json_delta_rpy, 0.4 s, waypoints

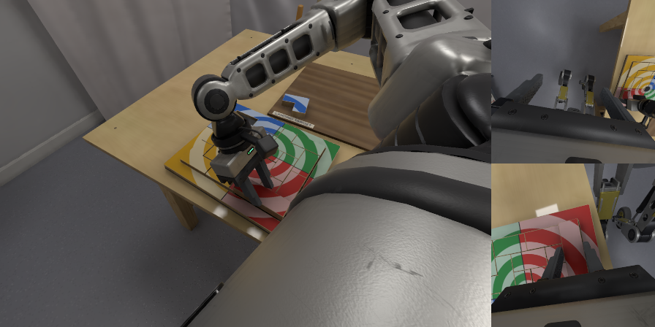R 227 -238 813, -46 -9 -88, -18 98 0, 38. L 388 112 1068, 0 0 -100, 0 -100 0, 110. Base. Head -46 52. Camera 93 -54 1188, 43 -45 -78, -72 -70 0

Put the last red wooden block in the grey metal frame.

{"right": {"position": {"x": -0.1, "y": 0.0, "z": -7.1}, "grip": 0.25}, "head": {"pan": 0.1, "tilt": 0.0}}
